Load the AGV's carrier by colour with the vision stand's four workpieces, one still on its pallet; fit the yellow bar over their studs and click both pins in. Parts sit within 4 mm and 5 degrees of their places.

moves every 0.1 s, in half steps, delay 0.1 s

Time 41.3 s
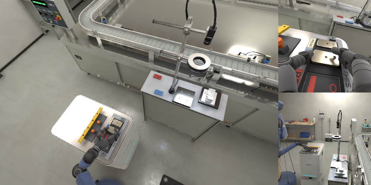C559 R423778329538546581592488464060t500457676i515528676m485552678e443775172

hold
Rm500472496
hold
Rm500473497
hold
Rt500517497m500475497
Rt500508499m500488499
Rt500499500m500499500
Rt500498500i500502500m500501500
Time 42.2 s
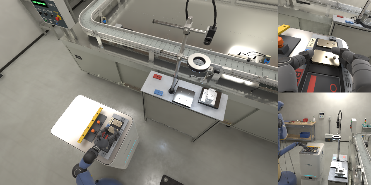C559 R423778329538546581592487464061t500457676i515528676m485553678e443775172

Rt500497500i500503500m500502500
Rt500497500i500505500m500504500
R500498498t500491500i500515501m500509500
Rt500490500i500520502m500511500
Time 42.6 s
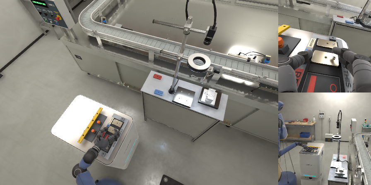C559 R423778329538546581592488464068t500453676i515532676m485556678e443775172

Rt500491500i500517502
Rt500497500i500510501m500500499
Rt500501500m500495500
Ri500502500m500493500
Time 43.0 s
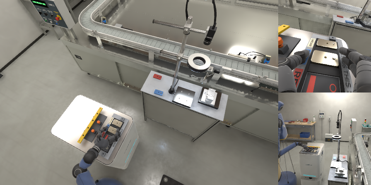C559 R423778329537546581592488464090t500444677i515551678m485563678e443775172

Rm500492500
Ri500501500m500492500
Rm500495500
Rm500496500
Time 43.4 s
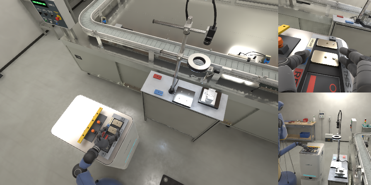C559 R423778329538546581592488464085t500446677i515552678m485555678e443775172

hold
Rm500497500
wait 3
Rm500497500
hold
R498500500
Rm500497501
R498498499
hold
R498492499t500499500i500502500m500498500
R498470500
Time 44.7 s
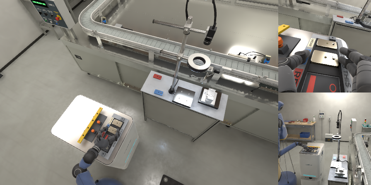C559 R423778329538546580592487464084t500446677i515552678m485553679e443775172

R501446504m500499500e456502498
R512434514m500501500e437502505
R525438527m500502500e463504527
R543458549e511504553
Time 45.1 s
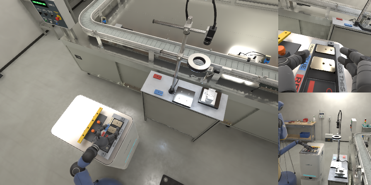C559 R424769331537546581593488464085t500445677i515553678m485551678e434775172

R558480568e542502564
R566492577e555500565
R566494577e560496561
R564494575e562494559
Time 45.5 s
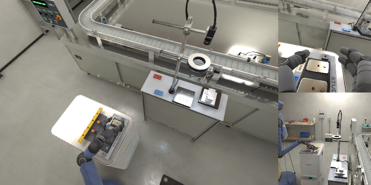C559 R436764345538546580592488464085t500445677i515553678m485553678e440776186

R563494573e563490555
R564496577e562488553
R564496577e557486550
R564496575e553486547
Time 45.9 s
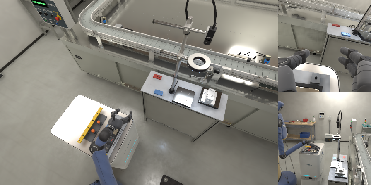C559 R451764363538546580592487464086t500445677i515553678m485553678e452774199

R566496575e546486546
R564494575502498500500e538486544
R564494577e534484547
R563496573e526484547
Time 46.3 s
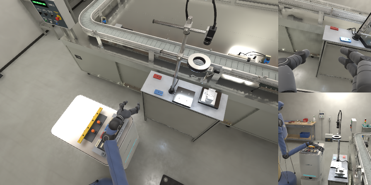C559 R466764381538546580592487464086t500445677i515553678m485553678e460771211

R566496575e521484551
R564496575e515482554
R564494577e512480559
R564496575e511478561
